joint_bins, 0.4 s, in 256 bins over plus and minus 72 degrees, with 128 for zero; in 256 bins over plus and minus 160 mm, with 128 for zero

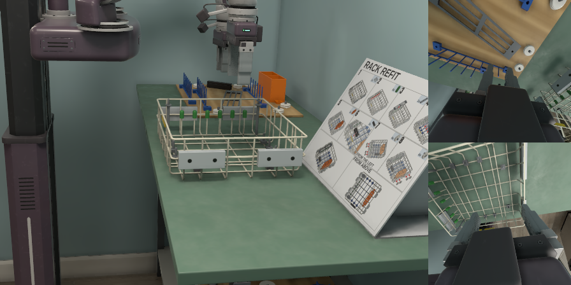R joints 20 10 33 109 0 28 -20, 363 -299 226, 0 0 -100, 0 -100 0, 94. L joints 11 32 33 89 0 27 0, 444 260 142, -1 0 -100, 18 -98 0, 29. Torso joints 880. Base. Camera 70 -1498 459, 19 93 -31, 98 -18 4

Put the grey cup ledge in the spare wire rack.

128 128 128 128 128 128 128 255 140 143 119 109 128 141 180 78 128 128 128 128
